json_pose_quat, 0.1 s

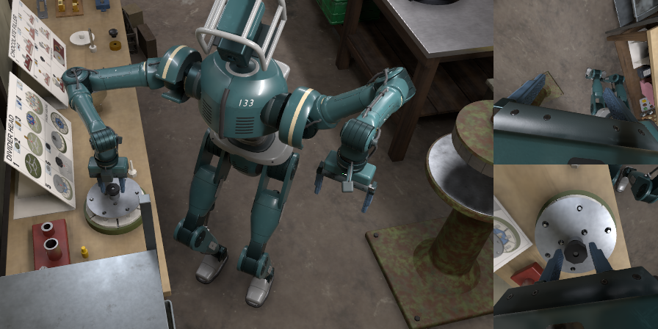R 399 -253 108, 0 0 -100, -47 88 0, 50. L 354 434 414, 0 0 -100, 0 -100 0, 110. Base. Camera 1233 568 1426, -62 -28 -73, -45 89 4
{"right": {"position": [0.399, -0.253, 0.108], "rotation": [0.001, -0.244, 0.970, 0.000], "gripper": 0.050}, "left": {"position": [0.354, 0.434, 0.414], "rotation": [0.000, 1.000, 0.000, 0.000], "gripper": 0.110}, "base": [0.000, 0.000, 0.000]}

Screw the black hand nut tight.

{"right": {"gripper": 0.010}}
